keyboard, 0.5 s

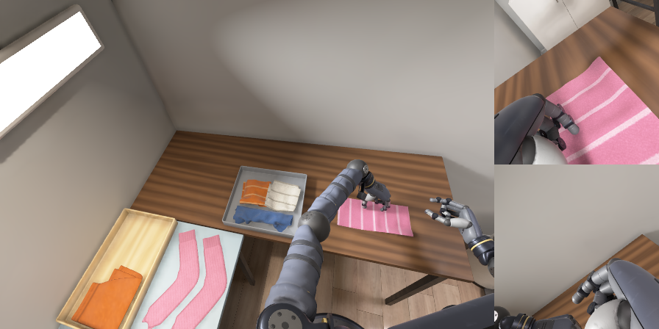R 500 781 377, -77 17 62, 63 0 78, 21, tips 15 22 124, 15 72 125, 7 44 75, -10 40 66, -21 39 60. L 393 956 473, -4 99 -10, -96 -1 27, 32, tips 15 -15 124, 15 -79 126, 6 -44 74, -10 -40 66, -21 -39 60. Base. Camera 972, -11 78 61, 99 14 0

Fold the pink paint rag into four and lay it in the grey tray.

L> f6 s1
